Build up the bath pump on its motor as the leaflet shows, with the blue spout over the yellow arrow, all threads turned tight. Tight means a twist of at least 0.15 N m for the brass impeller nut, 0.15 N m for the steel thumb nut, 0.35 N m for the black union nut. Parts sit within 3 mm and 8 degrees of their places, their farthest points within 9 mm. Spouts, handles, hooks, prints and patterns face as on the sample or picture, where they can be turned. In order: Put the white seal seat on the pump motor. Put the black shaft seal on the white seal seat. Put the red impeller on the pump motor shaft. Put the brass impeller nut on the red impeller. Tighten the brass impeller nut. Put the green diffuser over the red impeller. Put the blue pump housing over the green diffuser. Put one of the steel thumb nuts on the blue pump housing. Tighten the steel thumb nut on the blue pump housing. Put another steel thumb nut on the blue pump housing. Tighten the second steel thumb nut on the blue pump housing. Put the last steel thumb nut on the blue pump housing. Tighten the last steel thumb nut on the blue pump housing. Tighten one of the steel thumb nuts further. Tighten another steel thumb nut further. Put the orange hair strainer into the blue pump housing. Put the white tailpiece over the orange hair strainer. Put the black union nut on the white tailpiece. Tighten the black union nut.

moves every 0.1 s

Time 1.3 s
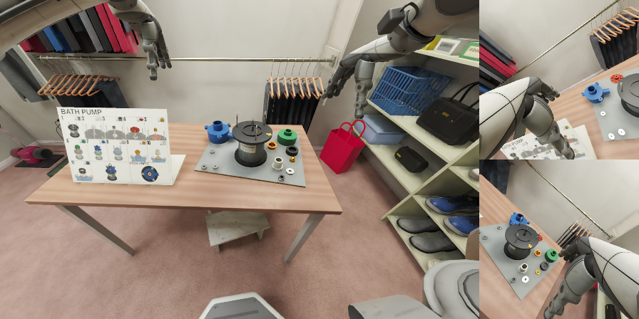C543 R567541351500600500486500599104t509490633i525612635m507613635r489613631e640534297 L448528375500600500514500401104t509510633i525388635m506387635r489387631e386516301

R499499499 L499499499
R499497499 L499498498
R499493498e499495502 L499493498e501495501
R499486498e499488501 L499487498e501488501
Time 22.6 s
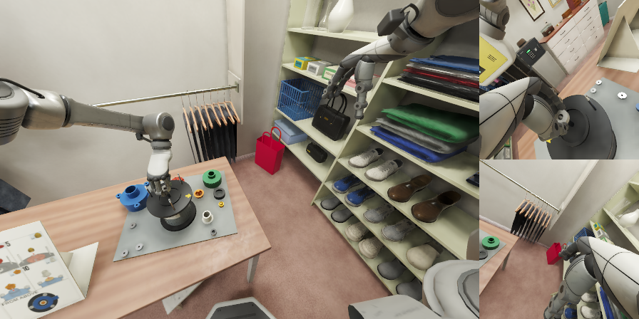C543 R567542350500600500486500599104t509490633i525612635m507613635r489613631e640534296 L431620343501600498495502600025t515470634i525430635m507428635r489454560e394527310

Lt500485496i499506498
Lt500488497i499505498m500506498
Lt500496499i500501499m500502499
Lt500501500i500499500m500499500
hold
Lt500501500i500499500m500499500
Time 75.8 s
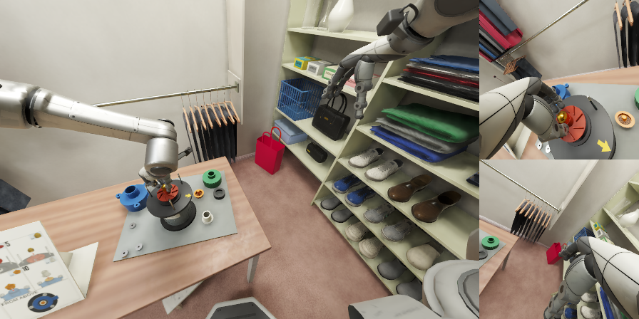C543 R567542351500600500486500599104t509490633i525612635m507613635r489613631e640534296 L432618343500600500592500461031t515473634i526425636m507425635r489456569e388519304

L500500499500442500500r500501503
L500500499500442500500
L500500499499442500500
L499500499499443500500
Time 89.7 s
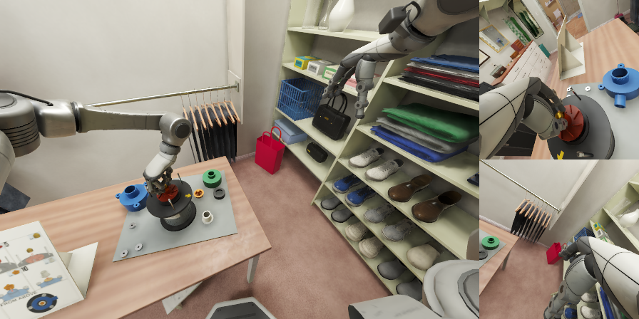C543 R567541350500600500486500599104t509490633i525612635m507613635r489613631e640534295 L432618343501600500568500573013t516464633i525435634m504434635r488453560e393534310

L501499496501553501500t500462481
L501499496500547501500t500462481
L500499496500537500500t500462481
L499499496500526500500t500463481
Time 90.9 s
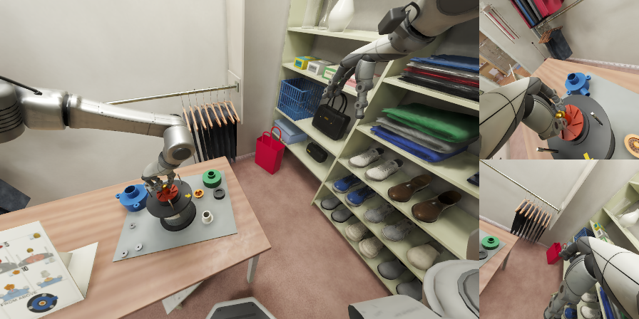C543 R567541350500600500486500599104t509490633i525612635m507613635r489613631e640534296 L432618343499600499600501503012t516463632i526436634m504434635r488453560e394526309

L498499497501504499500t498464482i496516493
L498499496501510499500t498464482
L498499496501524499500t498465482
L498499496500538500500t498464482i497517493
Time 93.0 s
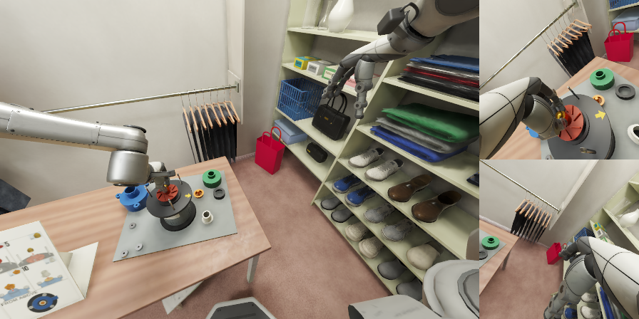C543 R567542350500600500486500599104t509490633i525612635m507613635r489613631e640534296 L432619342499600500524500403013t516463632i525435634m504433635r488453560e375516290

L498499497500531499500t496463481
L498499497501531499500t496464481
L498499497500526498500t495464481
L498498498500519498500t495464481
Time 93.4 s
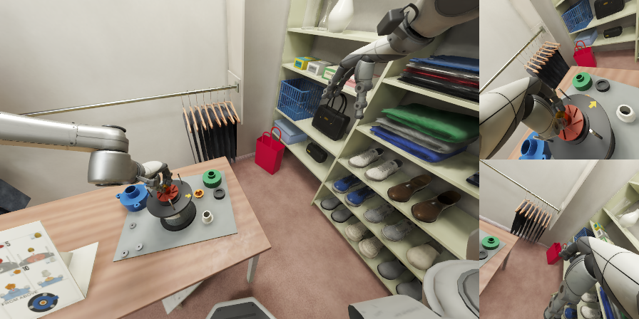C543 R567542351500600500486500599104t509490633i525612635m507613635r489613631e640534296 L432619342499600500485500401013t517463632i525434634m504433635r488453560e370514282

L498499498500513499500t495464482e500493495
L499499498500509499500t495464482
L499498498500505499500t495464482
Lt495464482
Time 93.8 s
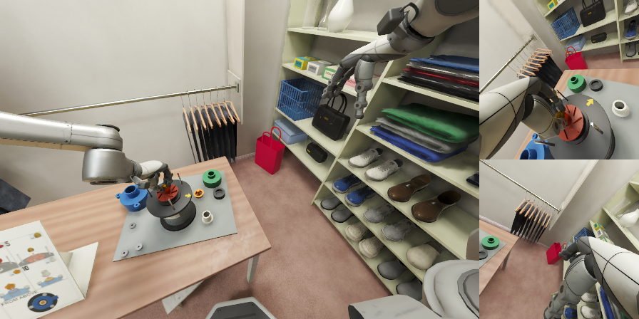C543 R567541351500600500486500599104t509490633i525612635m507613635r489613631e640534296 L432618342499600500475500403013t517463632i525434634m504433635r488453560e370512281

Lt494464482
Lt494464482
Lt495473488i498514494m501517491
L499499498500499499500t497490497i499505499m501506498
L498499498500497499500t500501500i500499500m500499500
L498499498500494499500
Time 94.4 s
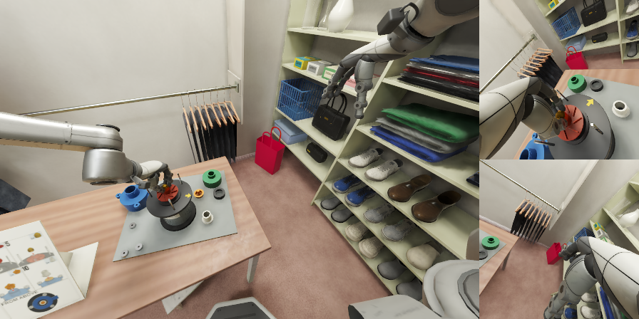C543 R567541351500600500486500599104t509490633i525612635m507613635r489613631e640534296 L432618342499600500476500403015t516464633i525433635m505432635r488453560e370512281

L498499498500489499500i500499500
L499500498500472499500t500500499m500500499e507508515
L500500499500454499500t500502500i499498500m500498500
L500499500500444500500t499507501i499495500m500494500r500501503
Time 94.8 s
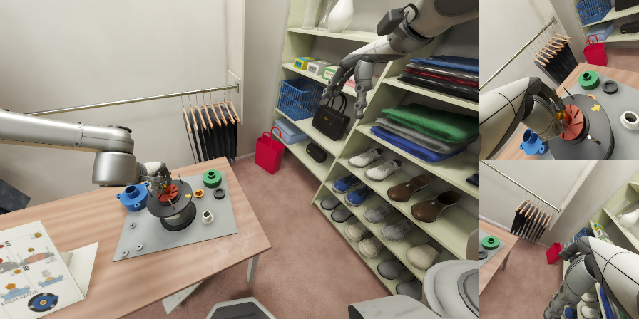C543 R567542351500600500486500599104t509490633i525612635m507613635r489613631e640534297 L432619342501600500514500401019t516466632i526430635m504430635r488453560e372516286

L500499499500443500500t498509502i499493500m501494501r501503507e536511543
L500499499500443501500t499507501i500494500m502497500r501503507
L501499499500443501500t500503501i501498500r501502507
L501499499500443501500i501501500r500501505
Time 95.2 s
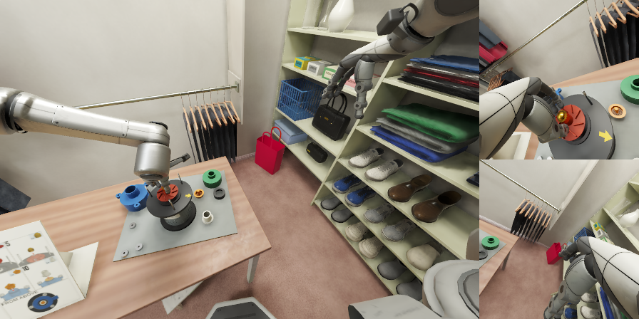C543 R567542351500600500486500599104t509490633i525612635m507613635r489613631e640534296 L432618342501600500581500442033t515474634i525424635m506426635r489456568e385520302

L500500499500443501500t500499500e527518526
L499500499499443500500
L499500499499447500500
L499500499500465500500
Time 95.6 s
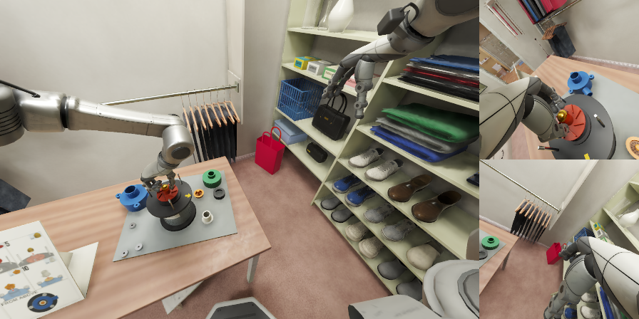C543 R567541350500600500486500599104t509490633i525612635m507613635r489613631e640534296 L432618342500600500598500517031t515473634i526425635m506426635r489457571e393528310

L499500499500486500500
hold
hold
hold
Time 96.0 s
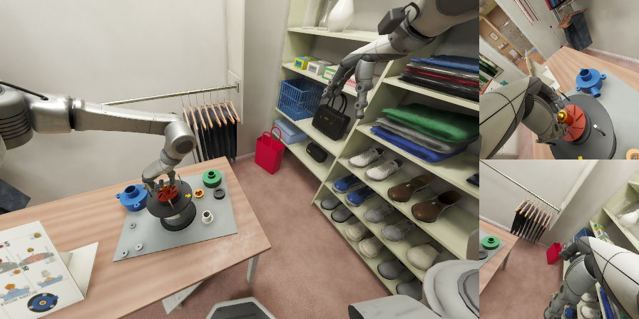C543 R567541350500600500486500599104t509490633i525612635m507613635r489613631e640534296 L432618342500600500595500530031t515473634i526425635m506426635r489457571e394530310

hold
L498500500
L498500500
hold
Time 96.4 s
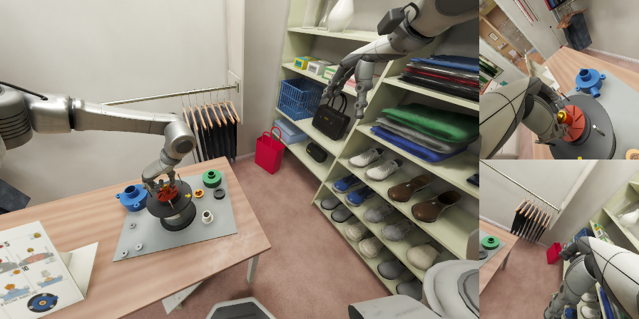C543 R567541350500600500486500599104t509490633i525612635m507613635r489613631e640534296 L432618342500600500596500529031t515473634i526425635m506426635r489457571e394530310

hold
L499499499500502500500t500499500m501501500
L500500500500503500500t501496500i500504500m501505500
L500500500501506500500t501493500i500507500m500508500
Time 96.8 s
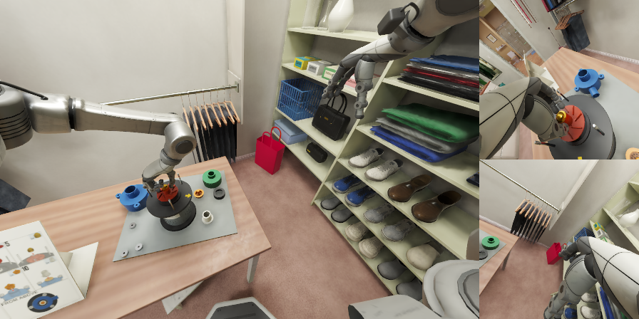C543 R567541350500600500486500599104t509490633i525612635m507613635r489613631e640534296 L432619343500600500596500527027t515471634i526427635m507428635r489457571e394529310

L499499499501511500500t501491500i500510500m500505500
L499499498500525500500t500497500i500504500m500505500
L499499498500539500500t500502500i500504500m500499500
L499499497500548500500t501485495i499506498m499507497r500500499e488483487
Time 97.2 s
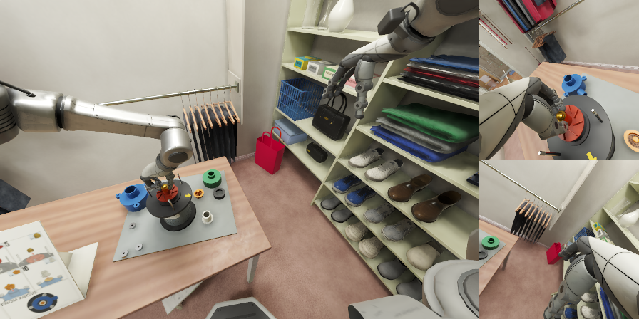C543 R567541350500600500486500599104t509490633i525612635m507613635r489613631e640534296 L432619343500600500599500485020t515469634i526433635m507432635r489457571e392526308

L499499498500549500500t504468487i497514495m499514493r500500497
L500499498500542500500t506457478i496520491m499521489
L499498498500534500500t505459479m499519490r500500497
L499498499501525500500t505460480i497521491m499520490r500500497
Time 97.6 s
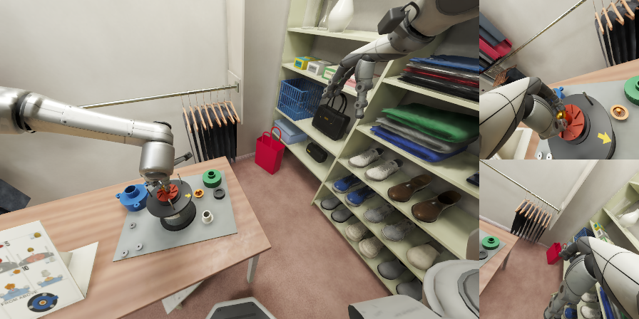C543 R567541351500600500486500599104t509490633i525612635m507613635r489613631e640534296 L432619342499600500576500435014t516464633i525433635m504435634r489457568e385520302

L499498499501519499500t504461480i497522490r500500497
L498498499500513499500t504461480r500500497
L498498499500509499500t504462481i496522491r500499497
Lt503463482r500499497
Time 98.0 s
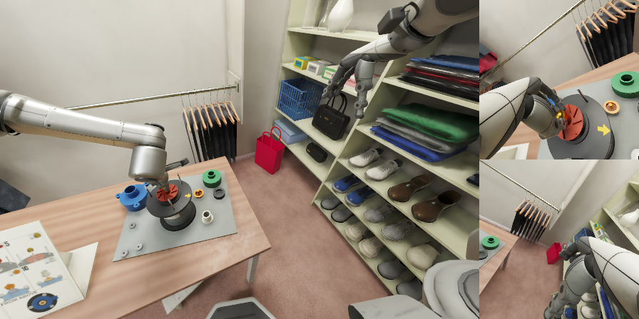C543 R567541351500600500486500599104t509490633i525612635m507613635r489613631e640534296 L432619342500600500565500424013t516463633i526433635m502435634r489457564e382519298

Lt503464483i497522491m504518491r500499497
L497499499500501500500t502466484i497521491m504517491r500499498
Lt501468485m503516492
L500498501500502499500t501471487i495518492m500513493r500498499
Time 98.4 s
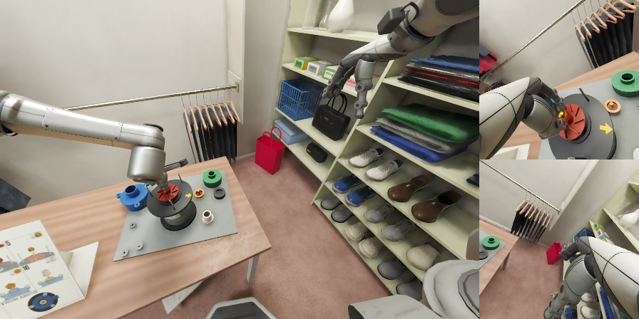C543 R567541351500600500486500599104t509490633i525612635m507613635r489613631e640534297 L432619342500600500563500423013t516464633i528433635m506436634r489455561e382519298

L501498501500505499500t500473489i495517494m500511495
L501499500500509500500t500474490i496516494m501510495e495496495
L500498500501517500500t500474490i496517494
L501498500501524499500t500474489i496518493
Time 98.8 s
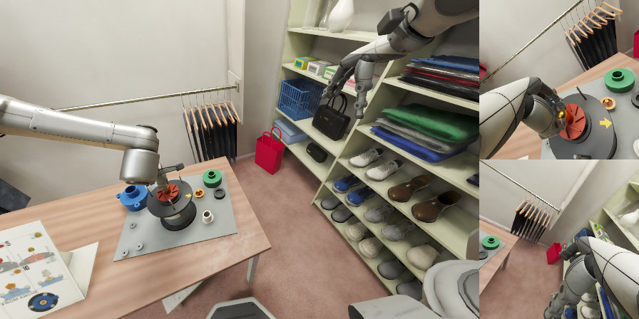C543 R567541351500600500486500599104t509490633i525612635m507613635r489613631e640534296 L432619342499600500548501412013t516464633i527432635m506438634r489454560e379518295

L501498500500529499500t500471488i496521492m500511495
L502498500500530499500t500470488i496522492e484494479
L503498500500526499500t501468486i496524490m500511495
L503498499500519499500t500468487m501509496
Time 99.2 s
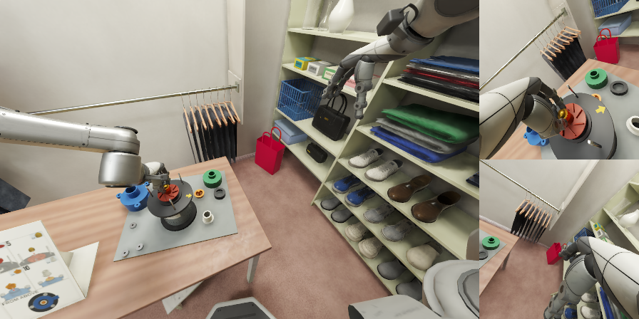C543 R567541351500600500486500599104t509490633i525612635m507613635r489613631e641534296 L432619342499600500513500401012t516463633i527431636m505441633r489454560e373516287

L504498499500513499500t500471488i495524491m501507497
L504498499500509499500t499474489i495520493m501504497
L505498499500505499500t498478492i496518494m500501499
Lt498481494i497517495m501499500
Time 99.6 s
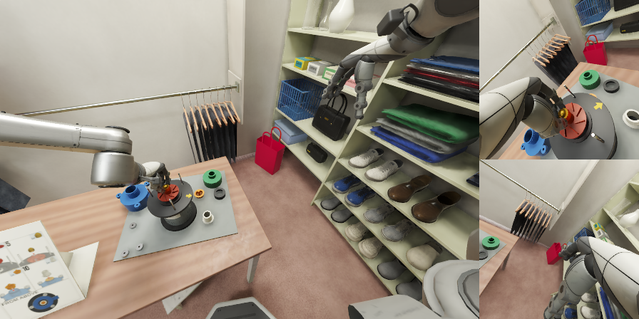C543 R568542351500600500486500599104t509490633i525612635m507613635r489613631e641534296 L431619342500600500502500400011t516463633i526430636m506442633r489454560e371516283

Lt497483494i497516495m501498500
Lt497485495i497516495m501498501
Lt497489497i498512497
Lt499496499i500504499m500501500
Lt500499500i501500500
Lt500500499i500499500m500500499
Li500499500m500499500
Lt500500499m500498500
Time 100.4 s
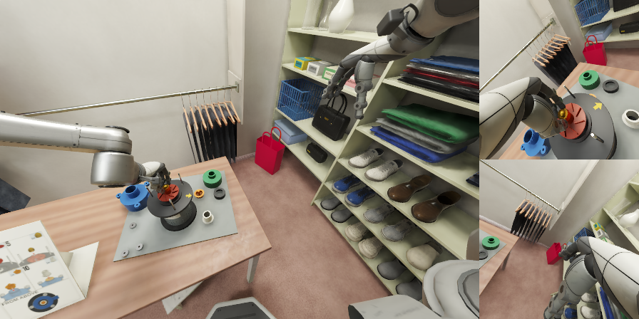C543 R567542351500600500486500599104t509490633i525612635m507613635r489613631e641534296 L431619342500600500502500400016t516465633i526428637m506439634r489454560e371516283

Lt500502500i500497500m500496500
Lt499507500i500494499m501489500r500501503
Lt498511501i499492499m501483501r500502506
L502499500500500500500t498512500i500492499m501479500r500503507
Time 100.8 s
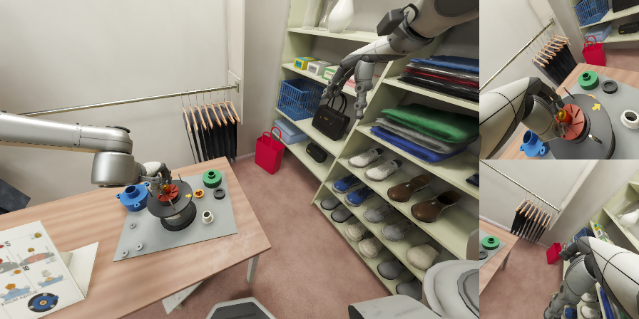C543 R567542351500600500486500599104t509490633i525612635m507613635r489613631e640534296 L432619342500600500502500400033t515473634i526421636m507426634r489455565e370516284

Lt498510500i500493499m501482500r500502507
Lt499506500i500497500m500493501r500501505
Li499500500m500501501
Li500501500
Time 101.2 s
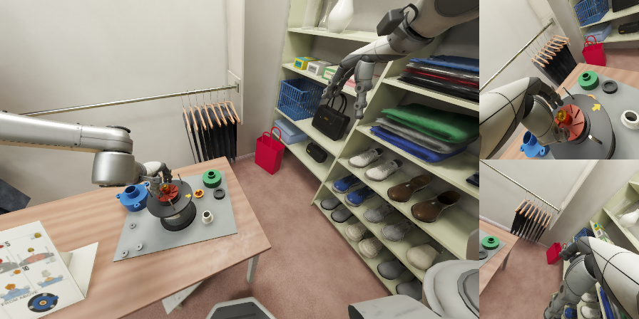C543 R567542351500600500486500599104t509490633i525612635m507613635r489613631e640534296 L432619342500600500502500400048t513481634i525417635m507416635r489457571e370516284

L500497499i500501500m500503500r500500501
L501488499
L503478502
L510476515500497500500
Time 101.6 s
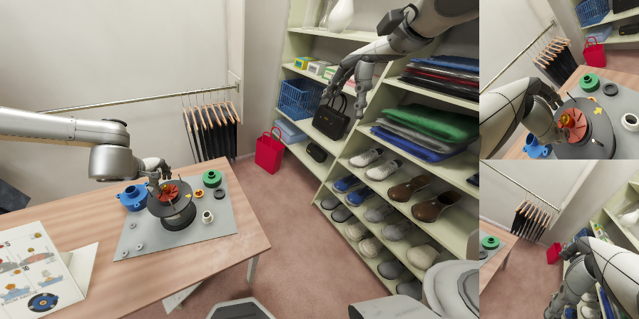C543 R567542351500600500486500599104t509490633i525612635m507613635r489613631e640534296 L433613343500600500502500400047t513481634i526418635m507418635r489457571e371513282

L519481529500495500500e523490523
L526490540500492500500e533495536
L529496544500490500500e538501540
L530499545500488500500e540506541
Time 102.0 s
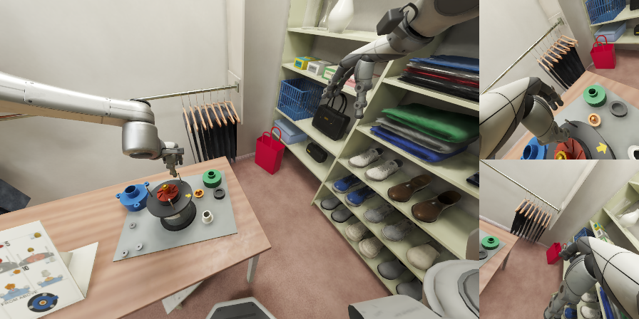C543 R567541351500600500486500599104t509490633i525612635m507613635r489613631e640534296 L443609360500600499514499401047t513481634i526418635m507418635r489457571e382510294

L529500543501488500500e541509538
L528504542501488500500e542513536
L527511541501488500500e542519534
L525521538501488500500e542526533
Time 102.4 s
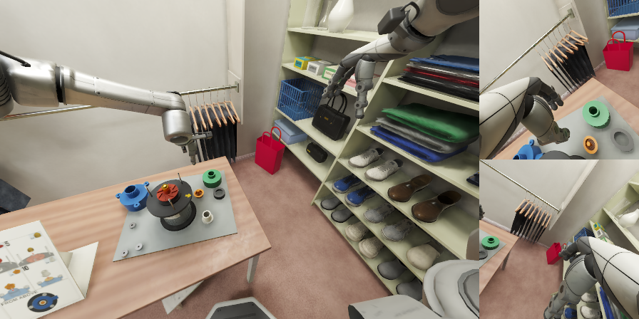C543 R567541350500600500486500599104t509490633i525612635m507613635r489613631e640534296 L455612378500600499531499405047t513481634i526418635m507418635r489457571e399515309

L521532533501489500500e540532530
L517540528501489500500
L513544522502488500500
L509547515502489500500
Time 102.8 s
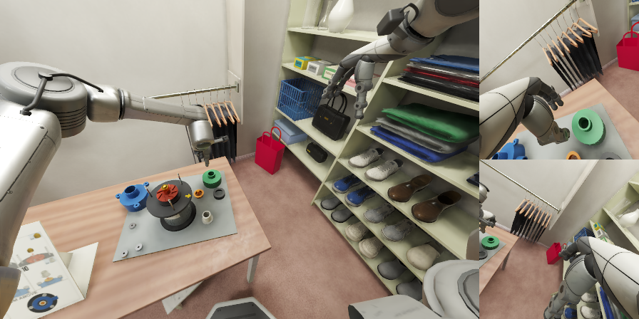C543 R567542350500600500486500599104t509490633i525612635m507613635r489613631e640534296 L462629389500600499547499412047t513481634i526418635m507418635r489457571e414529320

L506546510501490500500
L502540504501493500500
L500530500
L498516498
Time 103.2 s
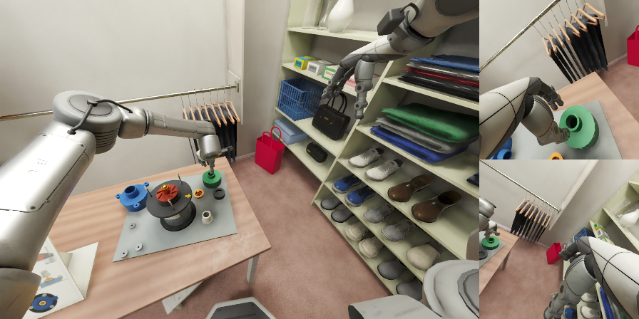C543 R567542350500600500486500599104t509490633i525612635m507613635r489613631e640534296 L464644391500600499554500416047t513481634i526418635m507418635r489457571e422542323

L498505499
hold
hold
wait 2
L500499498
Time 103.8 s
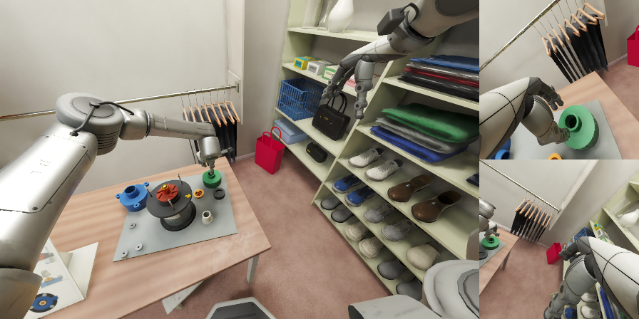C543 R567542350500600500486500599104t509490633i525612635m507613635r489613631e640534296 L463645391500600500553500415047t513481634i526418635m507418635r489457571e422543324

hold
hold
hold
L501509499
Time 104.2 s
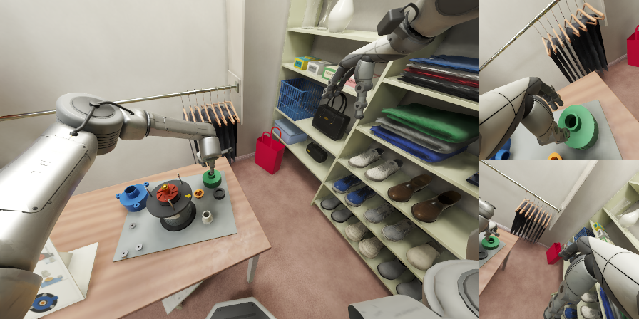C543 R567542350500600500486500599104t509490633i525612635m507613635r489613631e640534296 L464645391500600500553500415047t513481634i526418635m507418635r489457571e422543324

L503519499
L502525498
L501522499
L500514498
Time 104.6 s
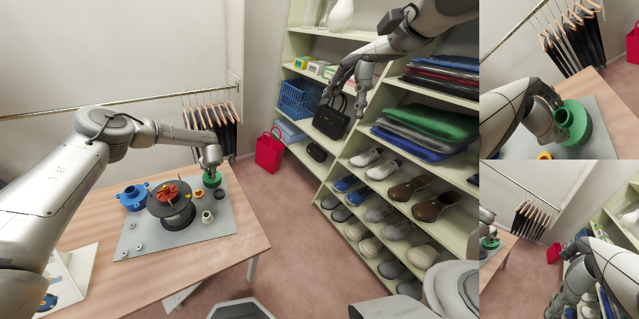C543 R567542350500600500486500599104t509490633i525612635m507613635r489613631e640534296 L465655391500600500553500415047t513481634i526418635m507418635r489457571e425550324

L499504499
hold
hold
Lt500499500i500502500m500501500
Lt501495500i500505500m500505500
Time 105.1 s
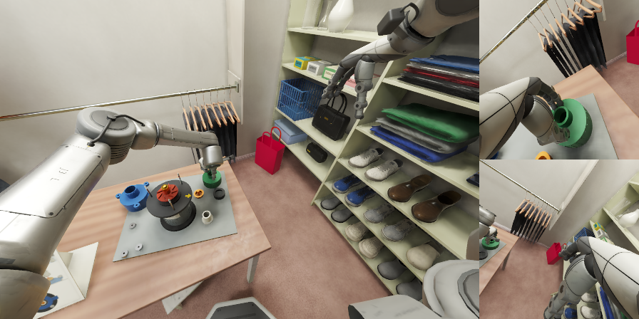C543 R567542350500600500486500599104t509490633i525612635m507613635r489613631e640534296 L465655391500600500553500415047t513481634i526418635m507418635r489457571e426551324

Lt501492500i500508500m500508500
Lt502489500i500510500m500511500
Lt500498500i500501500m500501500
Lt500493498i499502499m500501498r500500498
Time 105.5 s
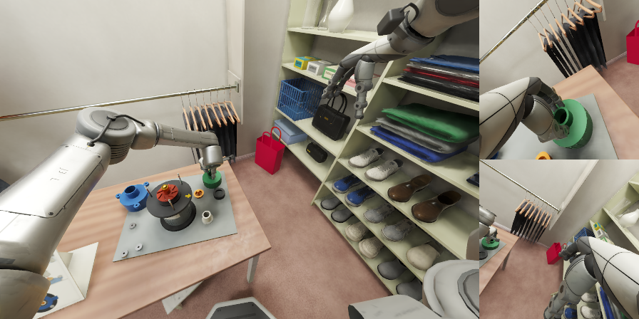C543 R567542350500600500486500599104t509490633i525612635m507613635r489613631e640534296 L465655391500600500553500415035t514476635i526425636m507424636r489457571e426551324

Lt501485496i499504498m500504497r500500497
Lt501483495i499507498m500507497r500500497
Lt501483496i499510498m500509498r500500497
Lt501484496r500500497
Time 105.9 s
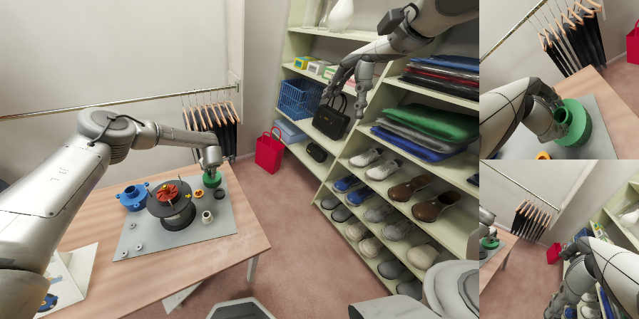C543 R567542350500600500486500599104t509490633i525612635m507613635r489613631e640534296 L465655391500600500553500415033t515473633i526424635m507423635r489457568e426551324

Lt501484496r500500497
Lt501484496r500500497
Lt501484496r500499497
L499497499t501484496r500499497
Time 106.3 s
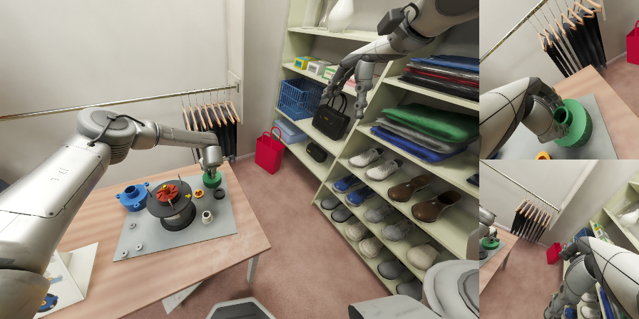C543 R567542350500600500486500599104t509490633i525612635m507613635r489613631e640534296 L465655391500600500553500415033t515473634i526425635m507424635r489456564e426551324

L499486498t501484496r500499497
L499473498500499499500t501484496r500499498
L499458498500496499500t501484496r500499498
L497449496500491500500t501484496r500498499
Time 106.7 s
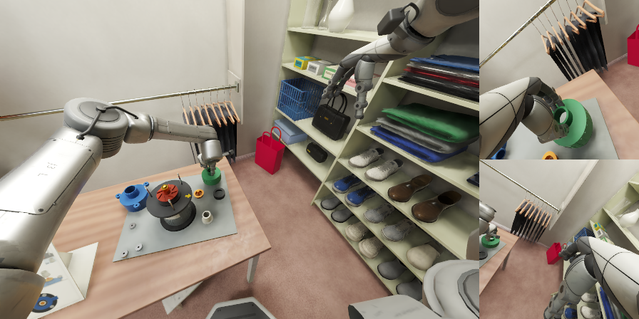C543 R567542350500600500486500599104t509490633i525612635m507613635r489613631e640534296 L465646391500600500555500417033t515473634i526424635m507424635r489455561e423544324

L495444491500486500500t501484496
L491445487500483500500t500484496
L489446484500481500500t500484496
L488446483499480500500t500484496
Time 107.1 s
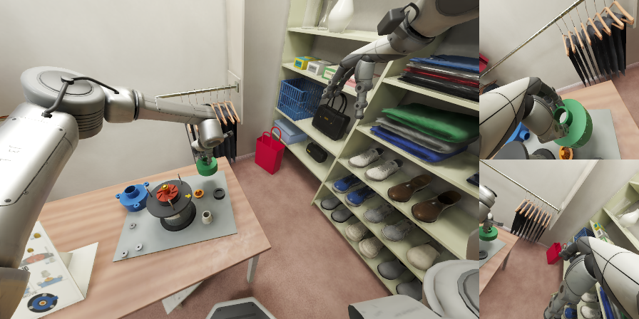C543 R567542350500600500486500599104t509490633i525612635m507613635r489613631e640534296 L462624387501600501572500431033t515473634i526425635m507424635r489453561e420529322

L488447482499480501500t500484496
L487448480499480501500t500484496
L482454474499480500500t500484496
L477462467499480500500t500484496e485475487
